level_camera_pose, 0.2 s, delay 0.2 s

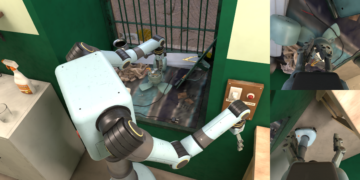R 325 1094 636, 0 100 0, 43 0 -90, 104. L 29 1207 1304, 1 100 0, 17 0 -99, 10. Camera 1342, -9 73 67, 99 12 0
R581773409500600500543500410104 L507802576501600500517500401010

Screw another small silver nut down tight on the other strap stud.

L507802576501600500506500400016
